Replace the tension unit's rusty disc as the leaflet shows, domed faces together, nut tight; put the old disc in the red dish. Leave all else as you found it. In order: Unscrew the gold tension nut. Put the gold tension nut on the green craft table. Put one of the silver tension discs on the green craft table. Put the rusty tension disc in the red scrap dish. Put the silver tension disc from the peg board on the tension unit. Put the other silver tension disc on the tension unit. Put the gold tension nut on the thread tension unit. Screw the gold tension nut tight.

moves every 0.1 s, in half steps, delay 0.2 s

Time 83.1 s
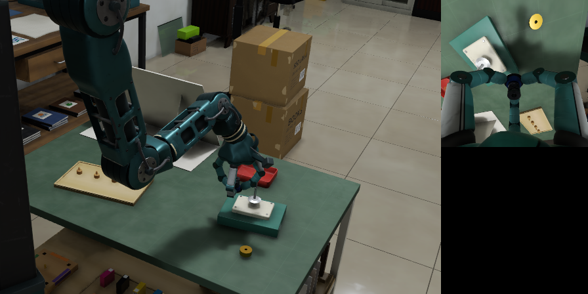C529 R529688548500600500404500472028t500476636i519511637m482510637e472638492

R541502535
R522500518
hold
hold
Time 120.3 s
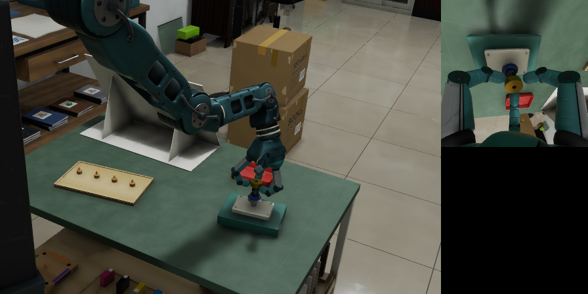C529 R538693557481598509413479545035t500474636i522512636m478513636e491623511

R500500498500382500500
R500500498500382500500
R500502496500388500500
R502500498500430500500
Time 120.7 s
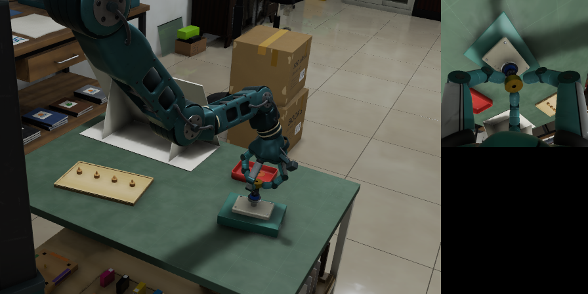C529 R537693556480598493407479471035t500474636i522512636m478513636e488627506

hold
R500500500502496500500
hold
R500500498
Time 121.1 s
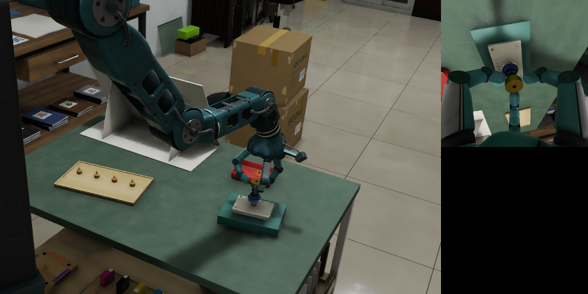C529 R538693556483598488420479443035t500474636i522512636m478513636e488627505

R502500498500502500500t500503500i498499500m502499500
R500500500500506500500t500509500i493496500m507496500
R500500500500510500500t500512500i490494500m510494500
R498500500500514500500t500499500i493496500m507496500
